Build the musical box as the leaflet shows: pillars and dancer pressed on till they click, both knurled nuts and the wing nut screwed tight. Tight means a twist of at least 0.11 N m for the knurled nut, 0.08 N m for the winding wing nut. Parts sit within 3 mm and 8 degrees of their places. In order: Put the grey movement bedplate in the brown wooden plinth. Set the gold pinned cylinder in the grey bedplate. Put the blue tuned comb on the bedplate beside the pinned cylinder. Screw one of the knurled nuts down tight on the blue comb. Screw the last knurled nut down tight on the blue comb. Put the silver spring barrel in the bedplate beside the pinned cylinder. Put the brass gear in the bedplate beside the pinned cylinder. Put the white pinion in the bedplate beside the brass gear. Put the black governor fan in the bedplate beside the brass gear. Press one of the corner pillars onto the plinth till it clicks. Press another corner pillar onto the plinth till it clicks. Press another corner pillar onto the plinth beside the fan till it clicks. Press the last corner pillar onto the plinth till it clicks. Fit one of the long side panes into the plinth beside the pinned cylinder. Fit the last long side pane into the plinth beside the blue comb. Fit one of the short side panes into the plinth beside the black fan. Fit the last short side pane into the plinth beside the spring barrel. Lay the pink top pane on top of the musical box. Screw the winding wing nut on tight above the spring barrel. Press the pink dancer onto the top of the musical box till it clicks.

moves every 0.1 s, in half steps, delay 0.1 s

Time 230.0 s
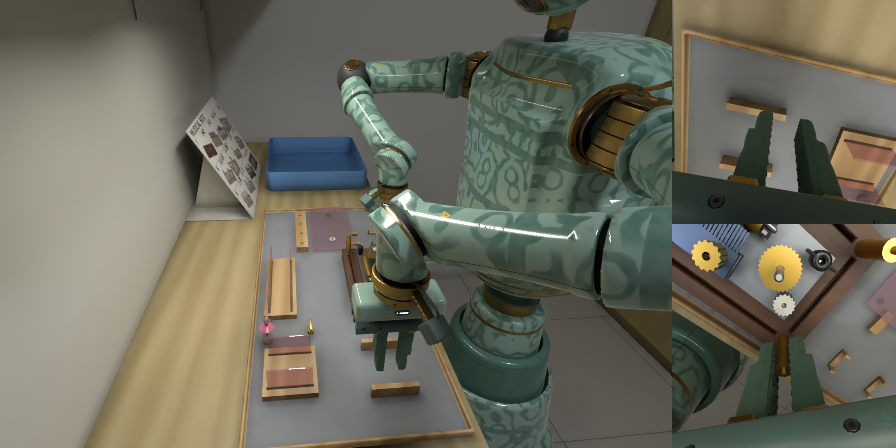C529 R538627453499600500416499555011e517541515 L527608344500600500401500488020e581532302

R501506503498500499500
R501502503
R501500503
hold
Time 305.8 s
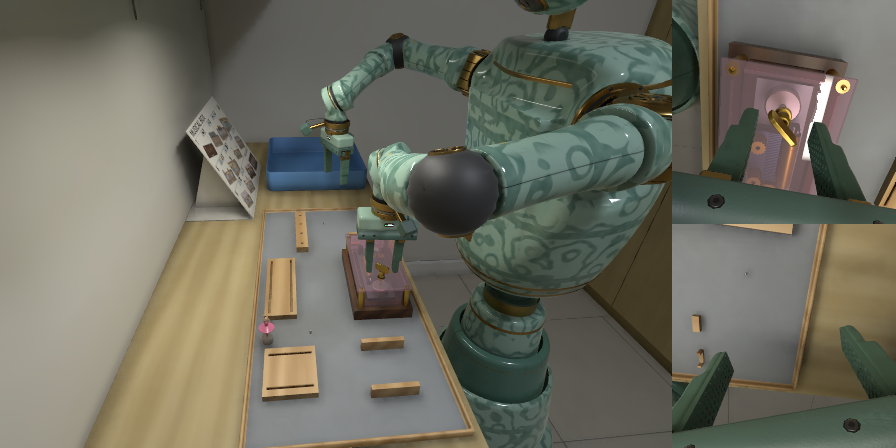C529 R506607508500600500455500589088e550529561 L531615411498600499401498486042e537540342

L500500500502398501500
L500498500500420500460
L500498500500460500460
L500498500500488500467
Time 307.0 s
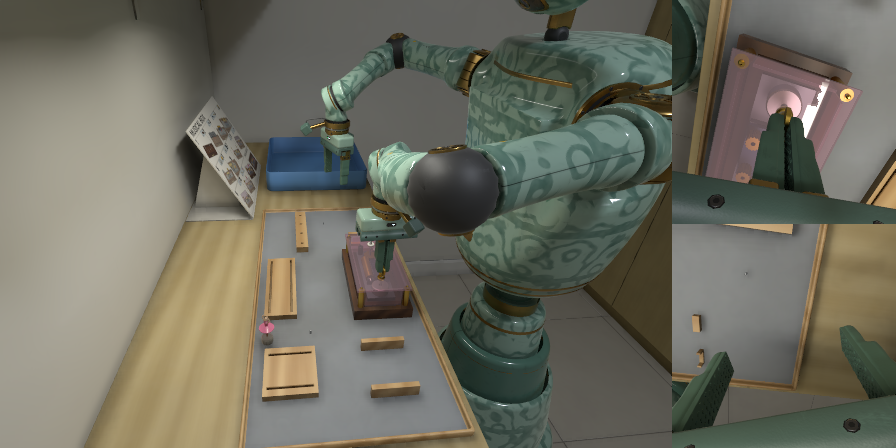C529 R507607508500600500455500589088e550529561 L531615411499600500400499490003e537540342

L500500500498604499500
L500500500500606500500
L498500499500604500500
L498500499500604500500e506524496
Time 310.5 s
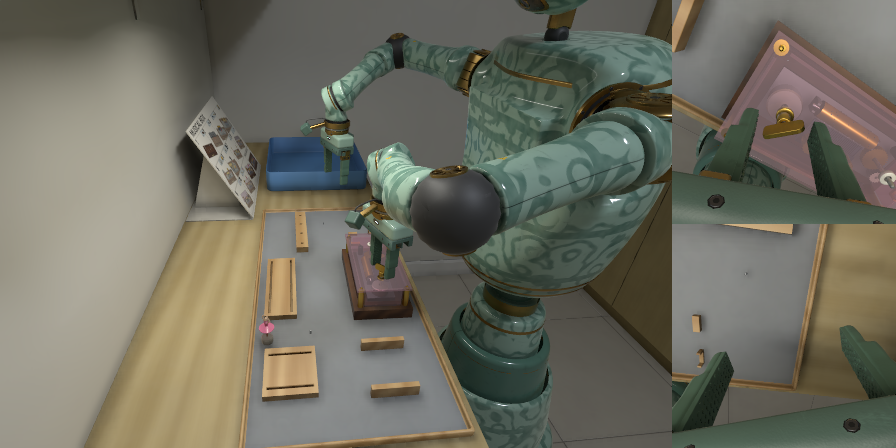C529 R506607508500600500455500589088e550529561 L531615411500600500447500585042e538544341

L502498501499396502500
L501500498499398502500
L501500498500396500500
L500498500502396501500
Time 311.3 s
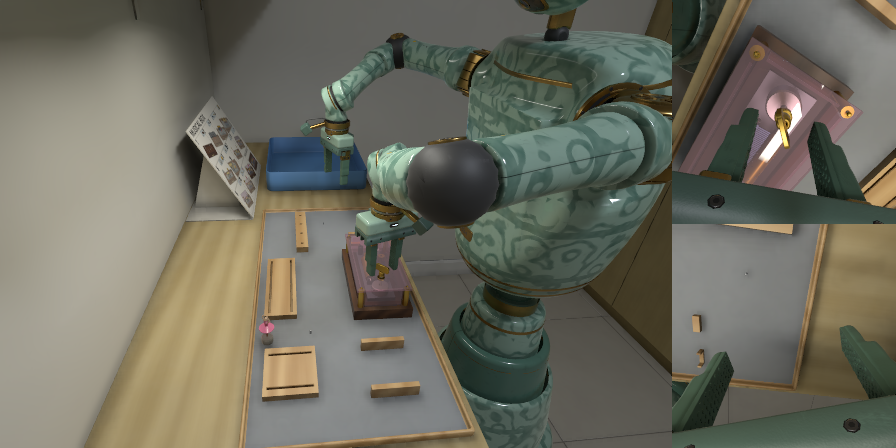C529 R506607508500600500455500589088e550529561 L531615410500600500415500447042e536537343

L500500500500464500470
hold
hold
L500500500500528500500
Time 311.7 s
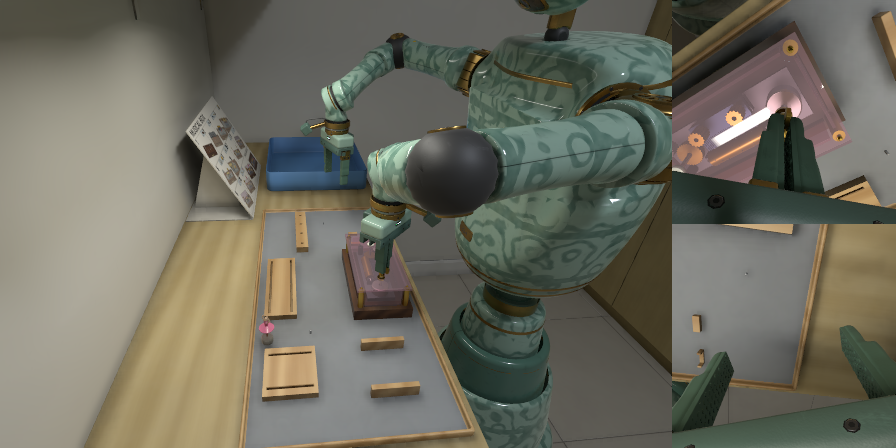C529 R507607508500600500455500589088e550529561 L531615411500600500439500421003e536535343

L502500501500570500500e504518493
L502500501500596500500
L500500500500606500500
L500500500500606500500
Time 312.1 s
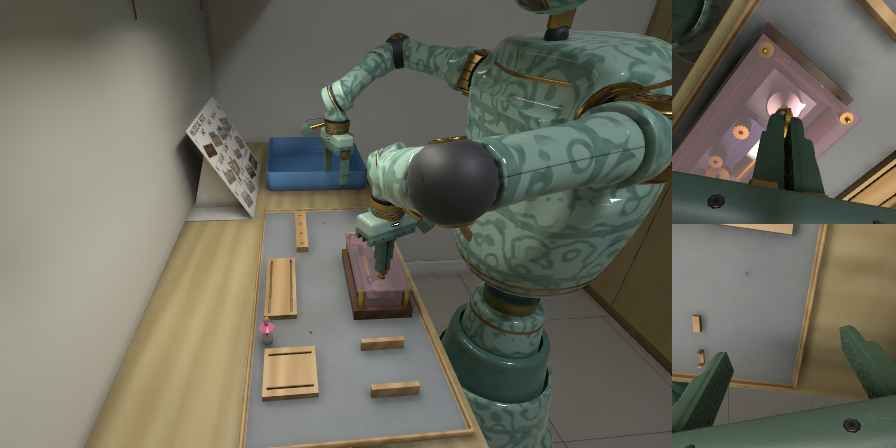C529 R506607508500600500455500589088e550528561 L531615411500600500411500454003e537538342

L500500500500604500500
L500500500500604500500
L500500500500604500500
L500500500500604500500
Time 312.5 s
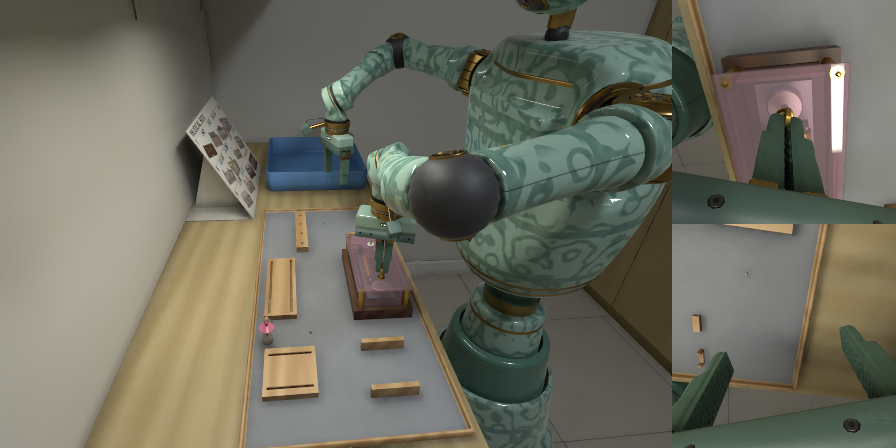C529 R507607508500600500455500589088e550528561 L531615411500600500405500531003e537541342

L500500500500602500500
L500500500500606500500
L500500500500606500500e506524492
L500500500500606500500
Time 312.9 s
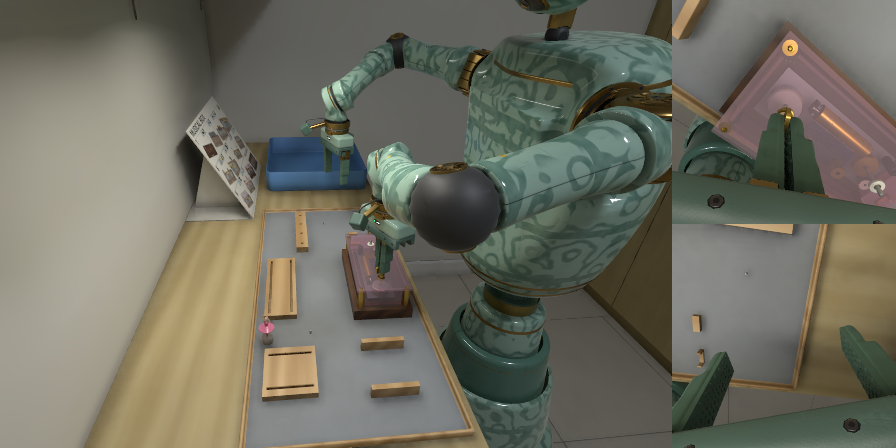C529 R507607508500600500455500589088e550528561 L531615411500600499454501589003e538544341

L500500500501604498500
L500500500501604498500
L500500500501602498500
L500500500501578498500
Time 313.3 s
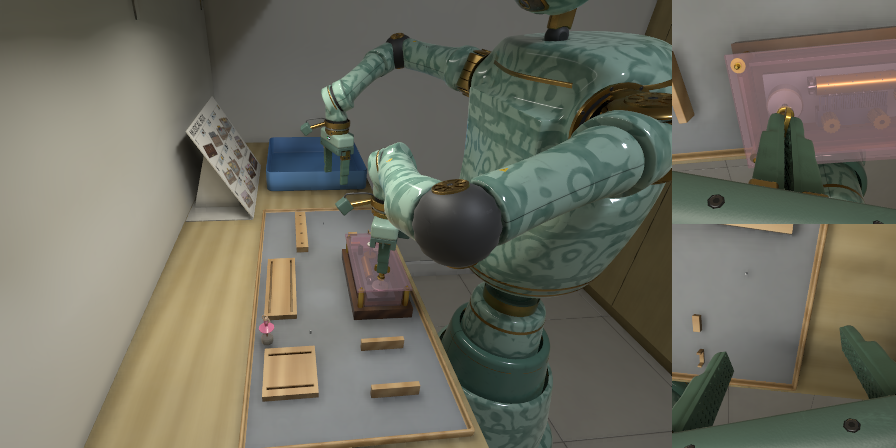C529 R507607508500600500455500589088e550529561 L531615410499600499531501595003e539549340

L500500500500536500500
hold
hold
L500500500500500500539
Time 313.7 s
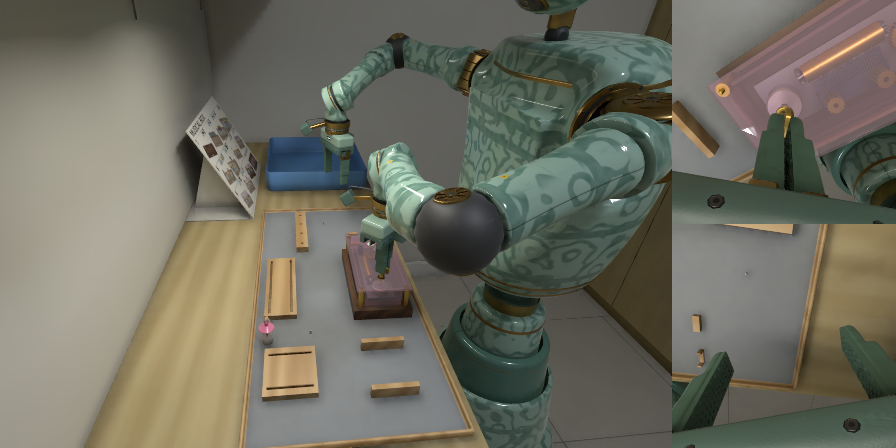C529 R507607508500600500455500589088e550529561 L531615410499600500562501579003e540551340

hold
hold
L502498501
L502498501500490500500
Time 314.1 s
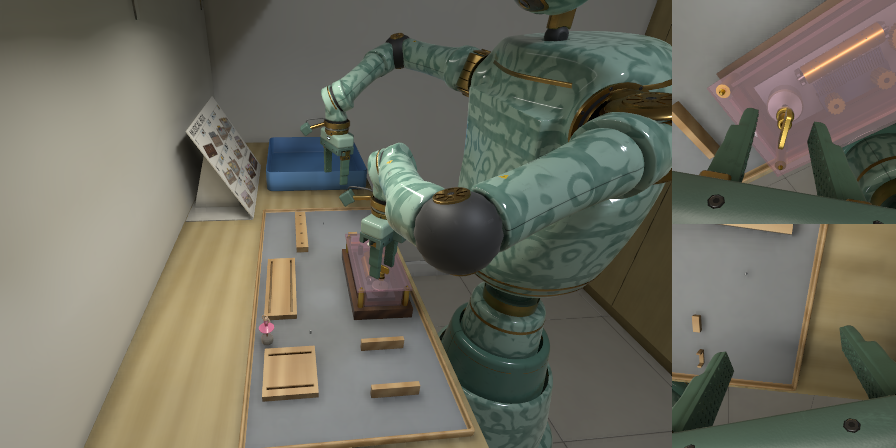C529 R506607508500600500455500589088e550529561 L531615410499600500562501579042e540551340

L502500501500452500500
L500500500500414500500
L500498500500398500500
L502498501502396501500
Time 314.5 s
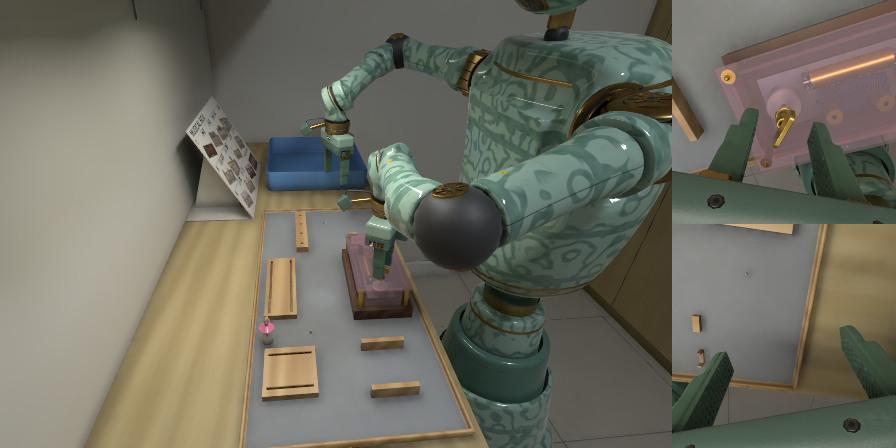C529 R506607508500600500455500589088e550529561 L531615411499600499532501595042e539549340

L503500499502394501500
L500500500500396500500e497488501
L500500500500396500500
L500498500499396502500
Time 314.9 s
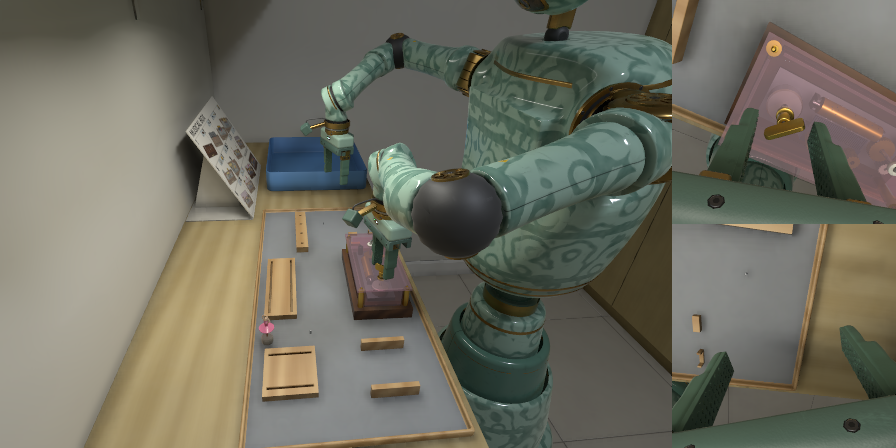C529 R507607508500600500455500589088e550528561 L531615411499600500456499590042e538545340

L500498500499396502500
L500498500502396501500
L500500500502396501500
L501500498500394500500
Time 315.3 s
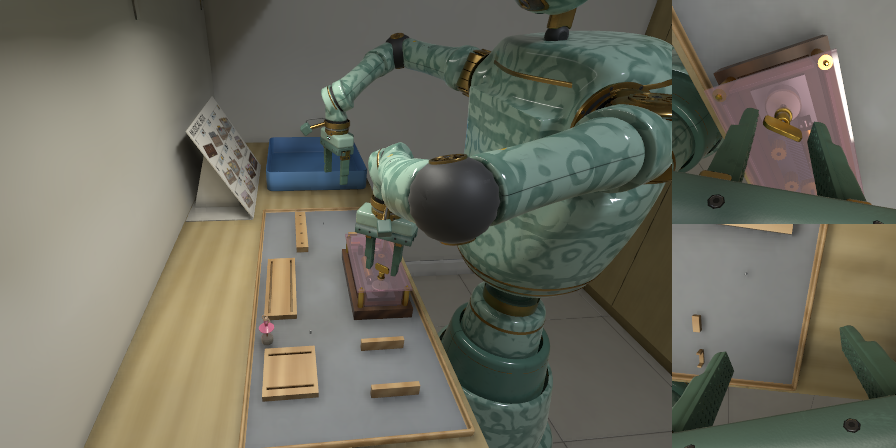C529 R506607508500600500455500589088e550528561 L531615411498600500405498533042e537541341

L501498498500394500500
L502498501502396501500e498490504
L502500501502398501500
L503500499500406500460
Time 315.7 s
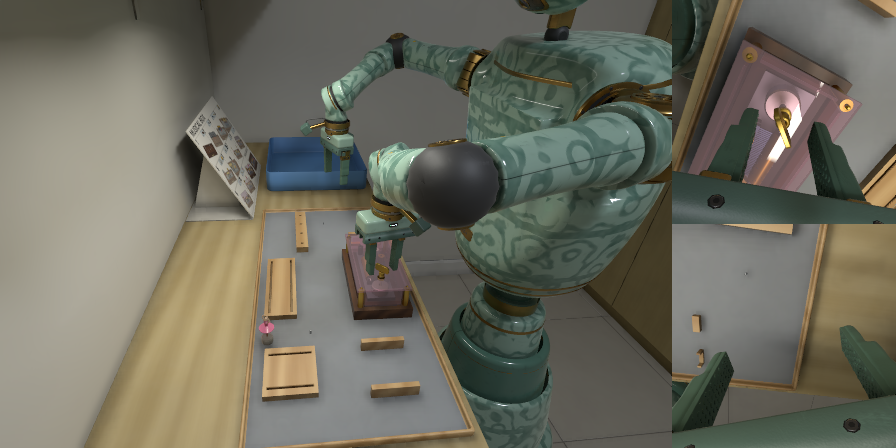C529 R506607508500600500455500589088e550528561 L531615411498600500411498455042e537538342

L500498500500442500460
L500498500500480500479
hold
L500500500500510500500
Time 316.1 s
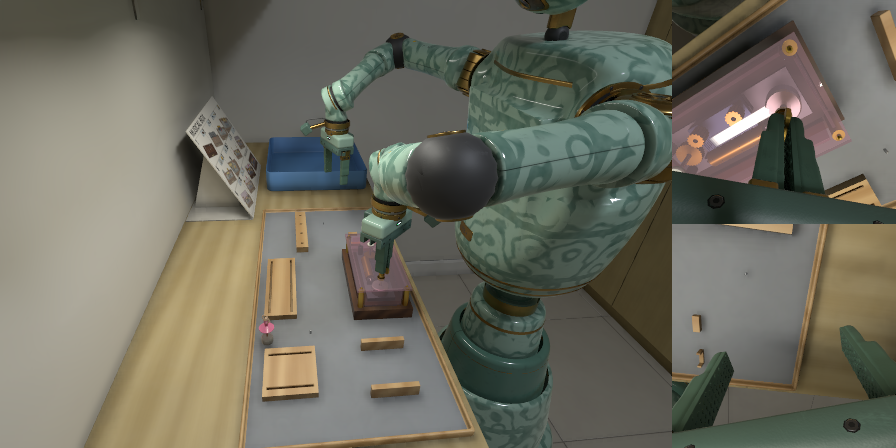C529 R506607508500600500455500589088e550528561 L531615411498600500439499421003e536536343

L500500500500548500500
L500500500500586500500
L500500500500602500500
L500500500498604499500
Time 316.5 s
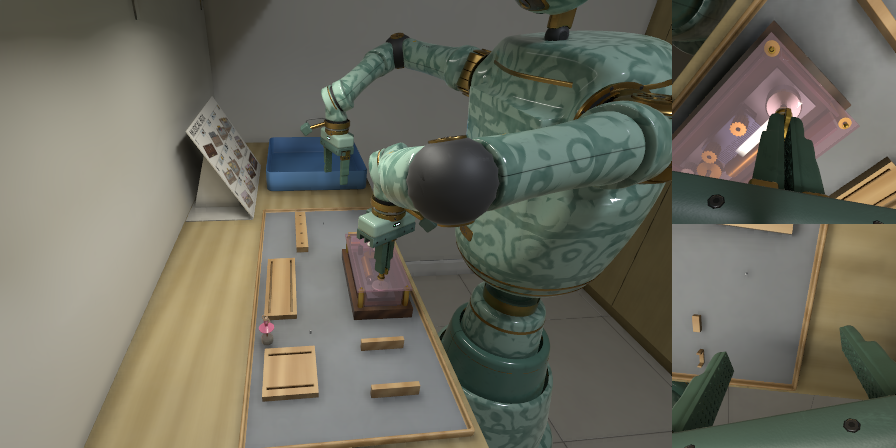C529 R507607508500600500455500589088e550528561 L531615411499600500416499446003e537537342

L500500500498606499500
L500500500500604500500
L500500500499604502500
L500500500499604502500e504522497
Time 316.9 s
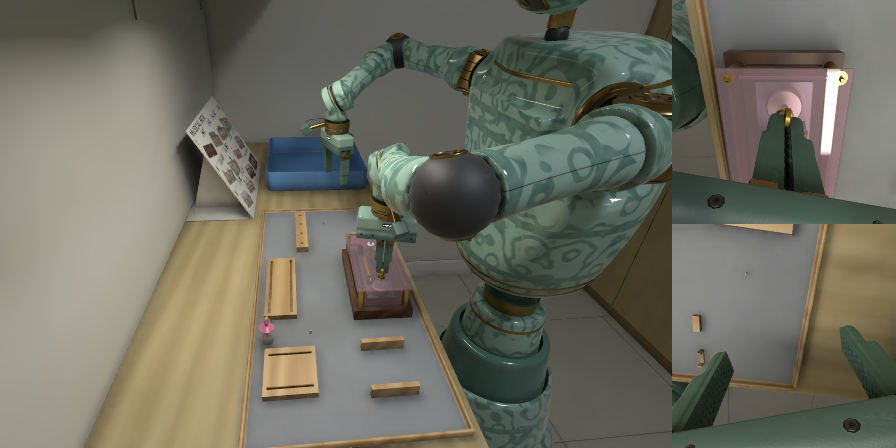C529 R507607508500600500455500589088e550528561 L531615411499600501402499522003e537541341

L500500500498604499500
L500500500498606499500
L500500500500604500500
L500500500500604500500
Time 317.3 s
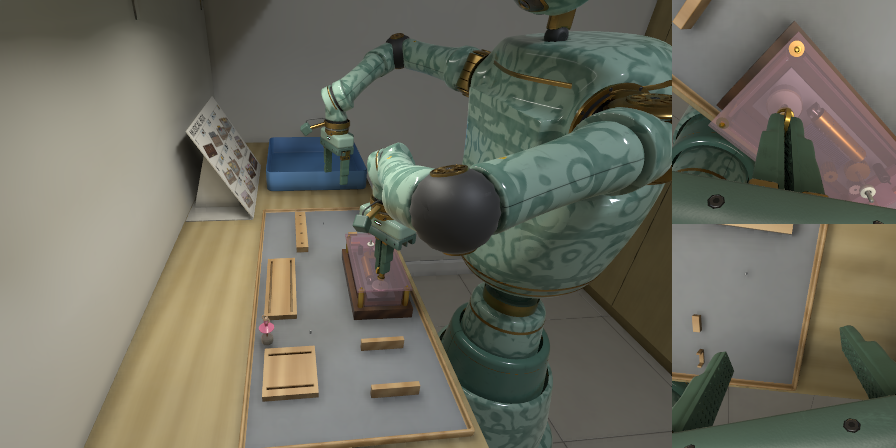C529 R507607508500600500455500589088e550529561 L531615411500600500446500584003e538545341

L500500500500604500500
L500500500500604500500
L500500500500604500500
L500500500500594500500
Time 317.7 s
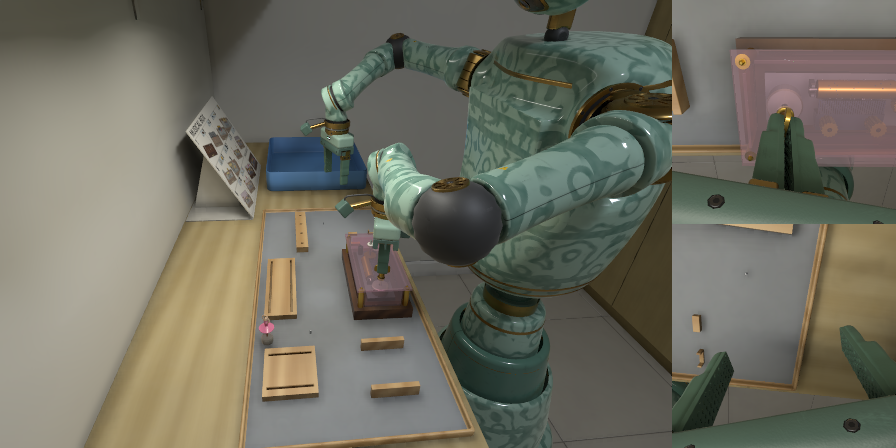C529 R507607508500600500455500589088e550529561 L531615410499600500522500598003e539548340

L500498500500556500500
L500498500500520500500
hold
hold
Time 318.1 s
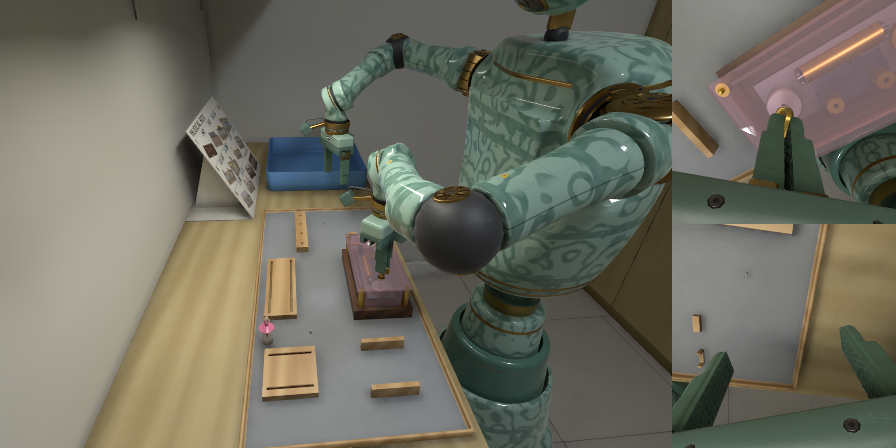C529 R507607508500600500455500589088e550529561 L531615410499600500562501579003e540550340

L500498500500500500539
hold
hold
L502500501
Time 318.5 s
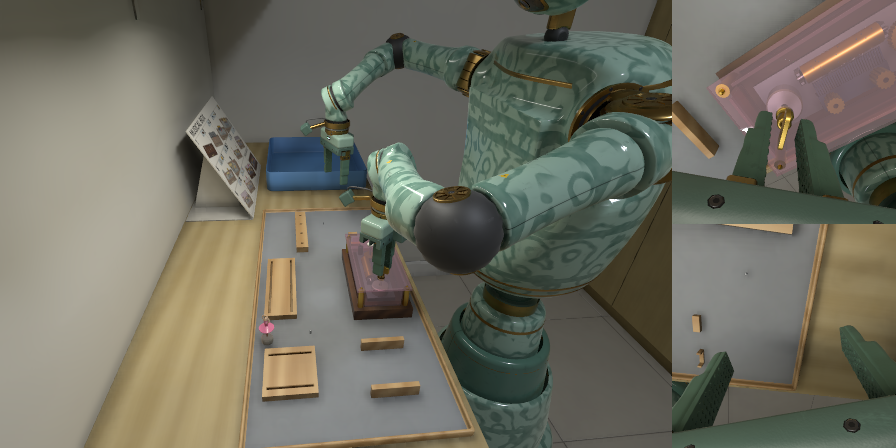C529 R506607508500600500455500589088e550529561 L531615410499600500562500579036e540550340

L502500501500490500500
L502500501500452500500
L500500500500414500500e496490503
L500500500500396500500
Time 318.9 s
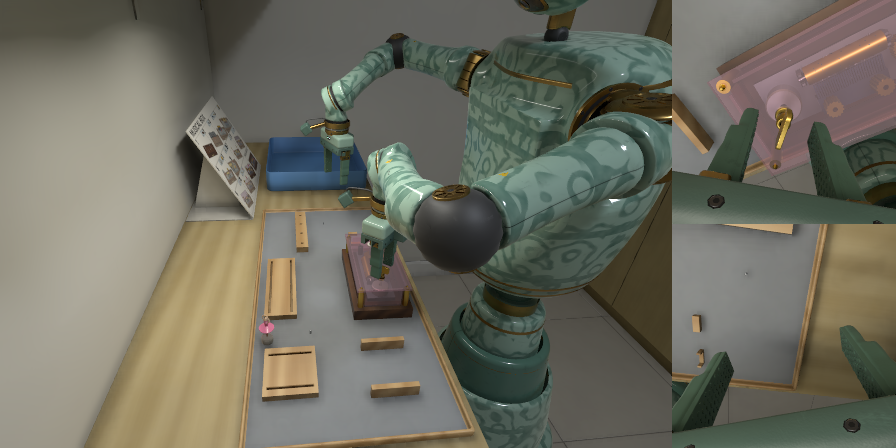C529 R506607508500600500455500589088e550529561 L531615411499600500549500587042e539549340

L503498499500396500500
L503498499499398502500
L500498500499398502500
L500500500500396500500
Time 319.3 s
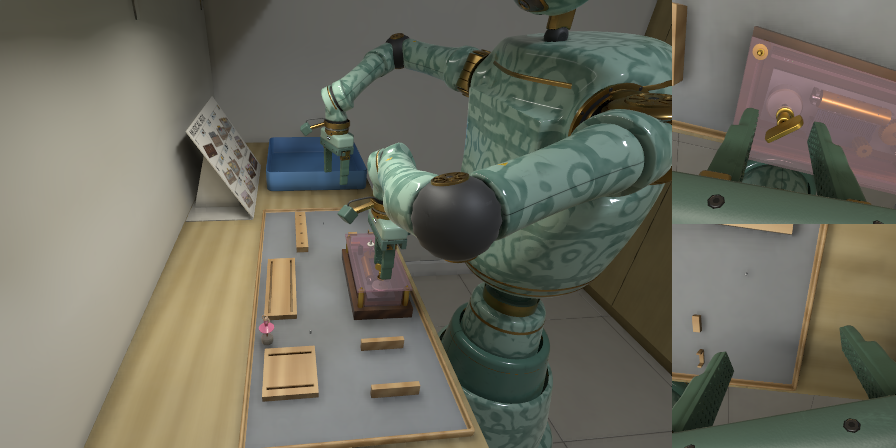C529 R506607508500600500455500589088e550529561 L531615410499600500474500597042e538546340

L500500500500394500500
L502500501500394500500e497490505
L500498500500394500500
L501498498500396500500
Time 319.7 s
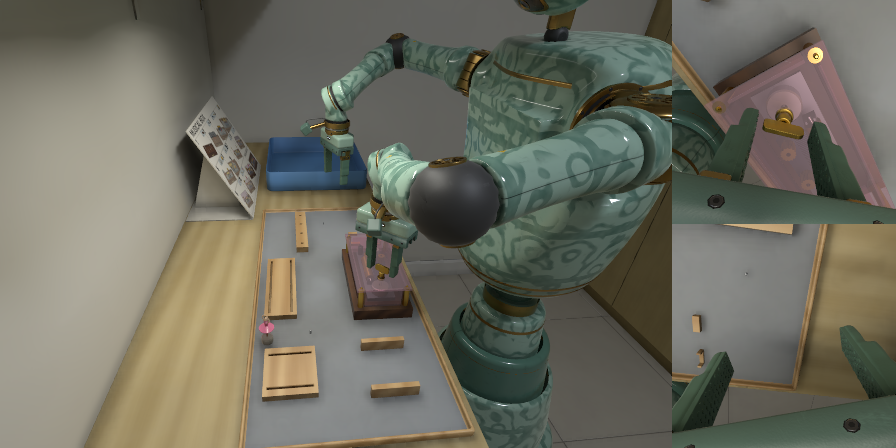C529 R506607508500600500455500589088e550529561 L531615411499600500413500550042e537542341

L501500498500396500500
L502498501500396500500
L502498501500396500500
L500498500500396500500
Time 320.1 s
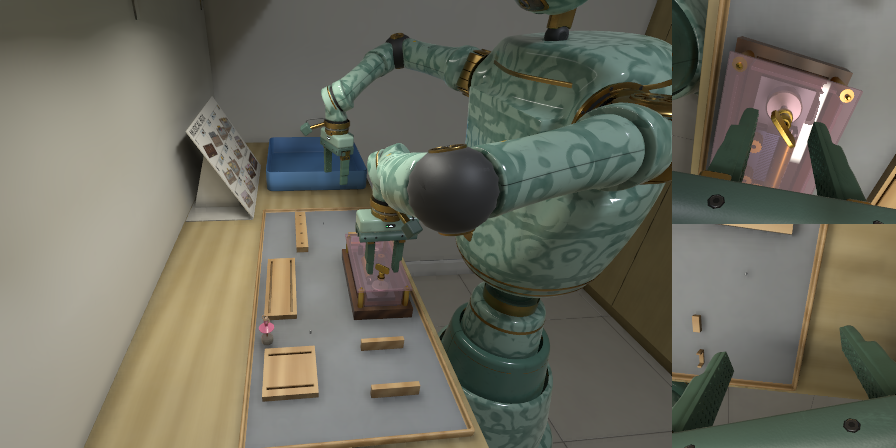C529 R506607508500600500455500589088e550529561 L531615411500600500404500474042e537539342

L500500500500406500460
L500500500500444500460
L502500501500482500460
hold
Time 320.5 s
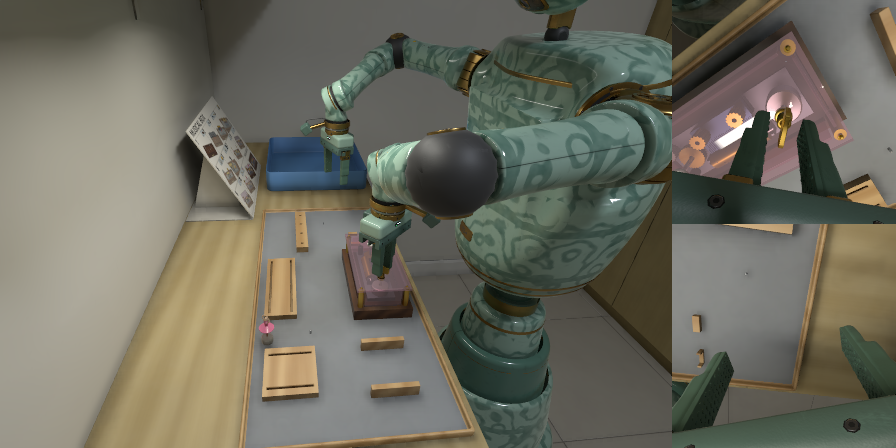C529 R506607508500600500455500589088e550528561 L531615411500600500438500422009e536535343

L502498501500510500500
L502498501500548500500
L502498501500586500500
L502498501500602500500
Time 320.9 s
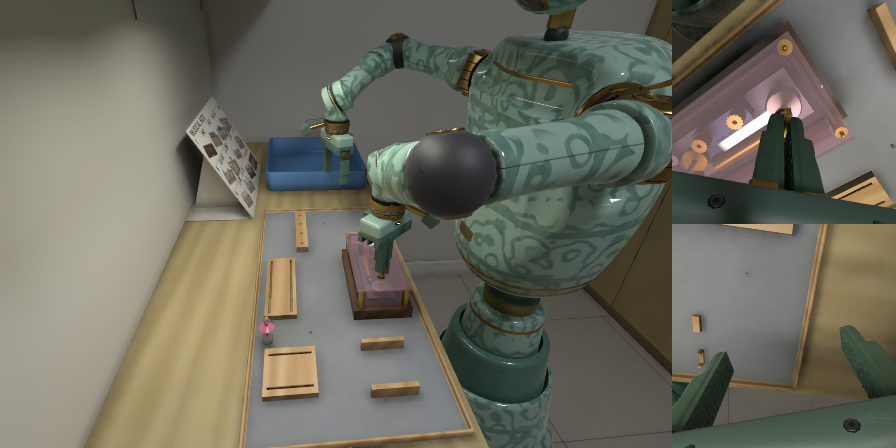C529 R506607508500600500455500589088e550529561 L531615411500600500428499431003e536536343

L502498501501604498500e505524489
L501498498501604498500
L501498498501606498500
L500498500500606500500
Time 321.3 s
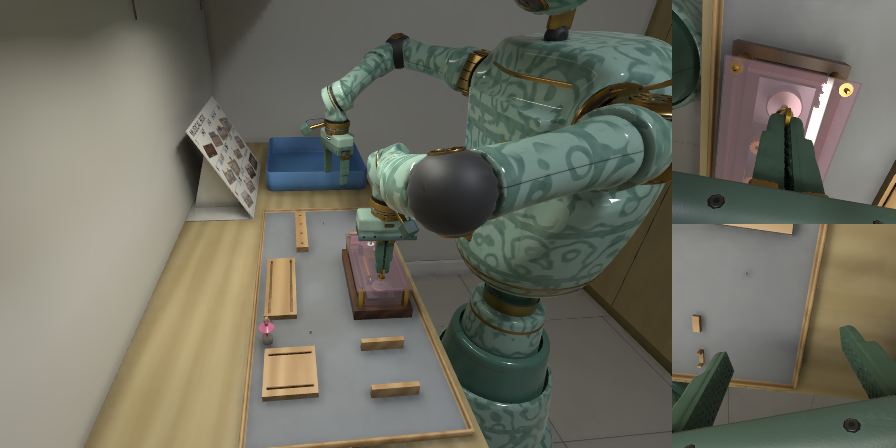C529 R506607508500600500455500589088e550529561 L531615411500600500400500501003e537540342

L500498500500604500500
L500498500501604498500
L500498500501604498500
L500498500500604500500
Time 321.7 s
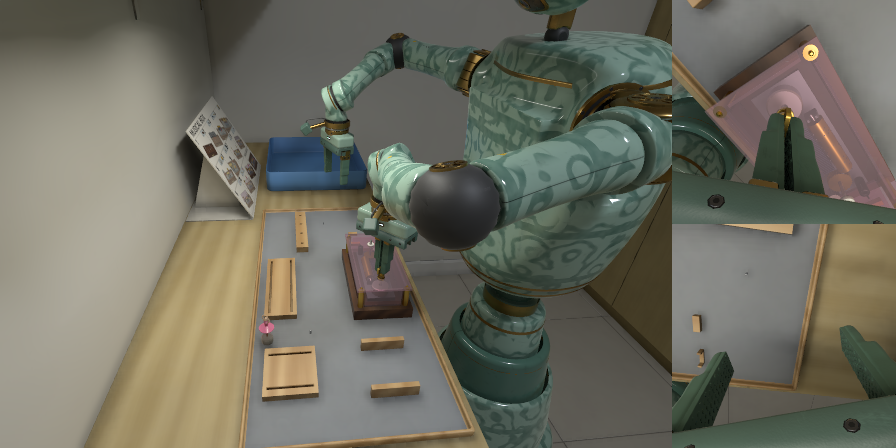C529 R507607508500600500455500589088e550529561 L531615411500600500431500572003e538544341

L500498500500604500500
L500498500499604497500
L500498500498606499500
L500498500500604500500
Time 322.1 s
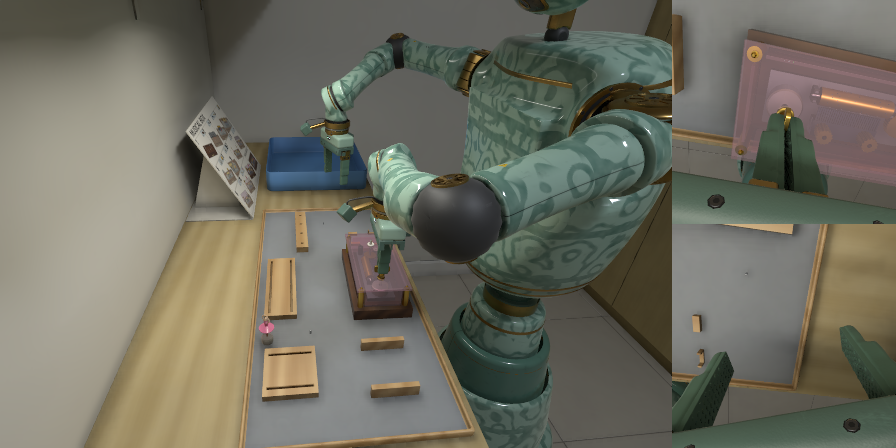C529 R507607508500600500455500589088e550529561 L531615410499600500502500600003e539547340

L500498500501594498500
L500498500501558498500
hold
hold
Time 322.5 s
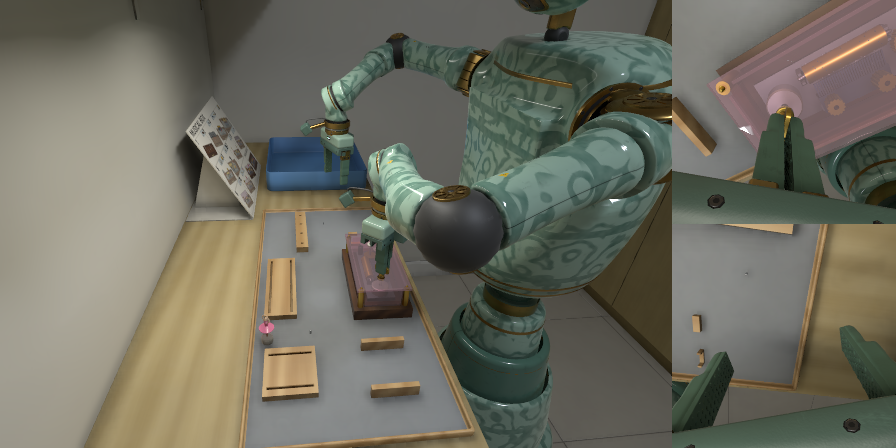C529 R507607508500600500455500589088e550529561 L531615410499600500561501579003e540550340

L499498502500500500539
hold
hold
L503500499
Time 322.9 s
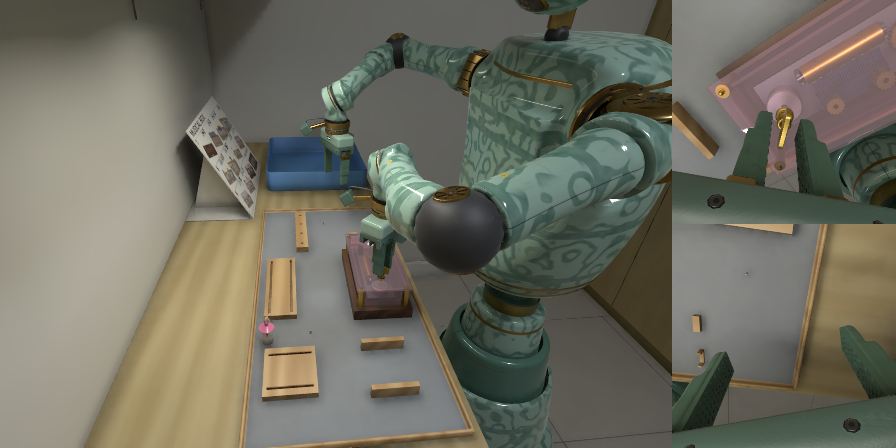C529 R507607508500600500455500589088e550529561 L531615411499600500562501579036e540550340

hold
L503500499500472500500e501504503
L502500501500430500500
L502500501500402500500
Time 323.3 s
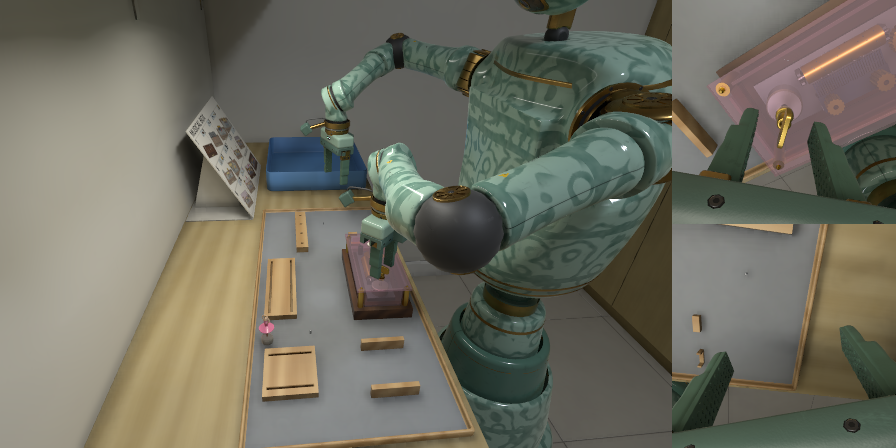C529 R507607508500600500455500589088e550529561 L531615410499600500555501583042e540550340

L500498500500398500500
L500498500500396500500
L500500500500396500500
L500498500499396502500
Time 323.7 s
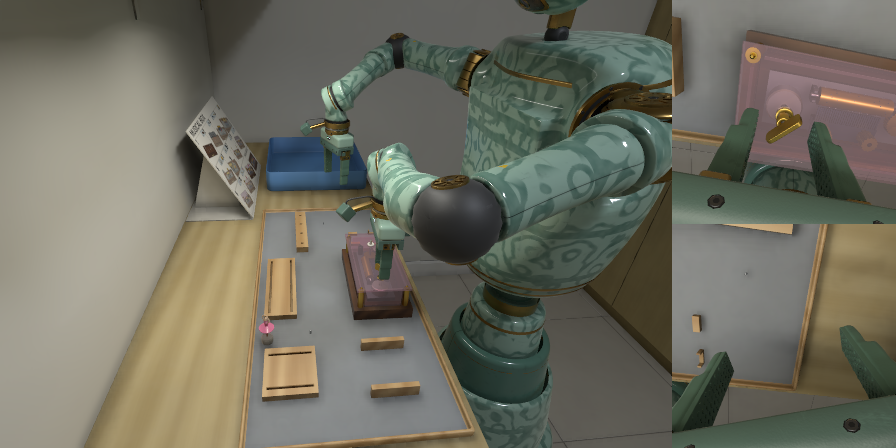C529 R506607508500600500455500589088e550529561 L531615411500600500483500599042e539547340

L502498501500394500500
L502498501500394500500
L501500498500398500500
L501500498499396502500e497488501
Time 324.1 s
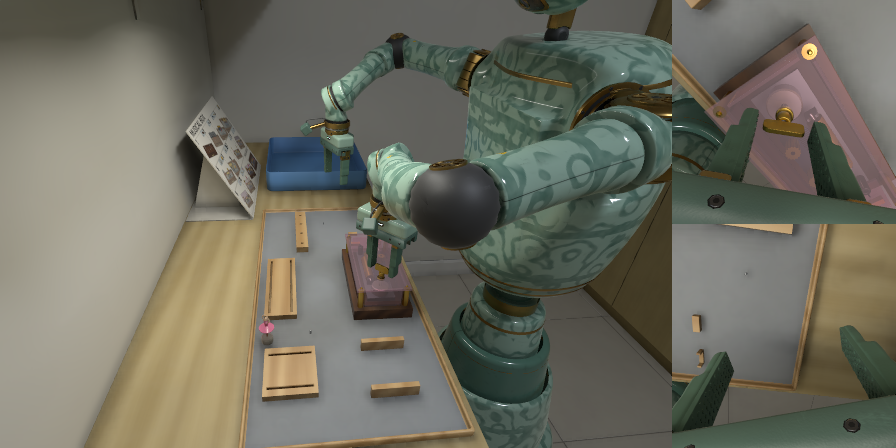C529 R506607508500600500455500589088e550529561 L531615411500600500419500558042e538543341

L500498500499396502500
L500498500502396501500
L500500500502396501500
L502500501500394500500
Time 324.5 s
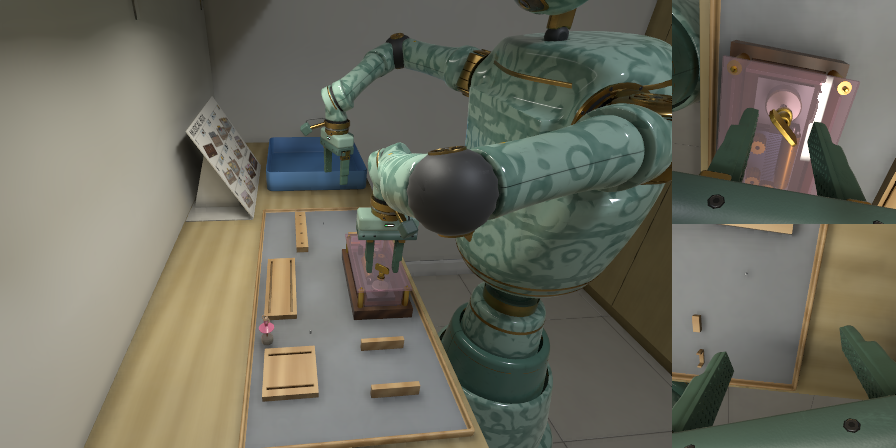C529 R506607508500600500455500589088e550529561 L531615411499600500401499484042e537539342

L500498500500396500460
L500498500500424500460
L501498498500466500463
L503500499
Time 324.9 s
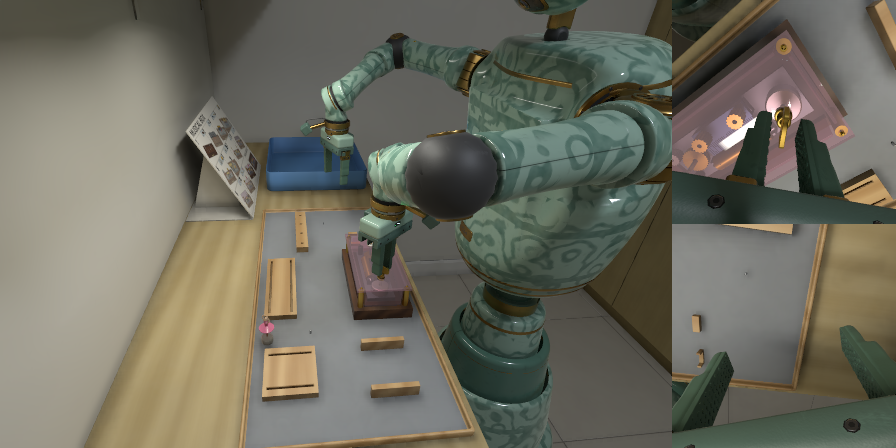C529 R506607508500600500455500589088e550529561 L531615411499600500436499423006e536536343

hold
L503500499500528500500
L503500499500570500500
L503500499500596500500
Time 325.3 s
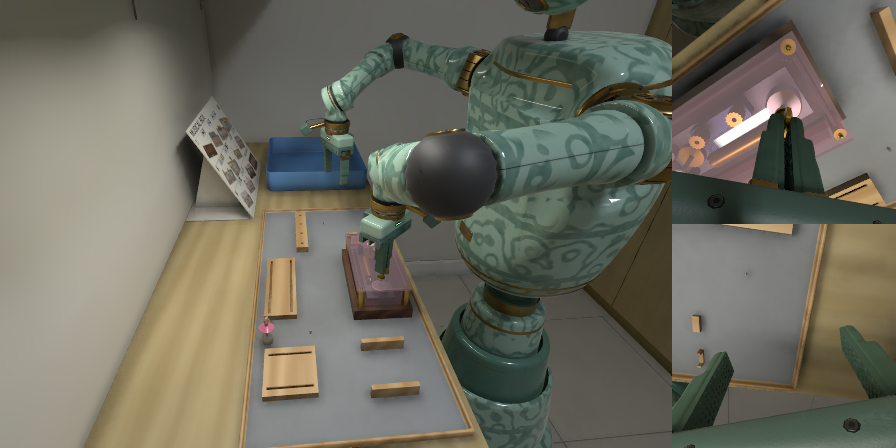C529 R506607508500600500455500589088e550529561 L531615411499600500432499426003e536536343

L503500499500602500500
L501500498498606499500e505524494
L501500498498606499500
L501500498500604500500
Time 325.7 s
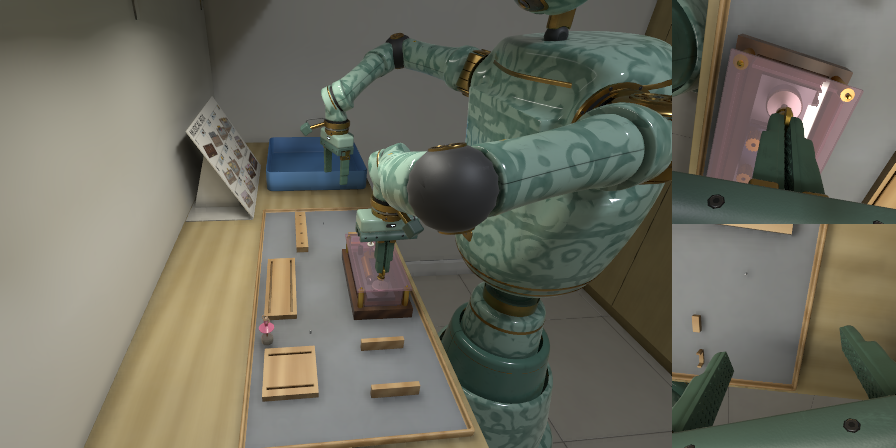C529 R506607508500600500455500589088e550528561 L531615411499600500400499492003e537540342

L501500498500602500500
L500500500498604499500
L500500500498604499500
L500500500500606500500
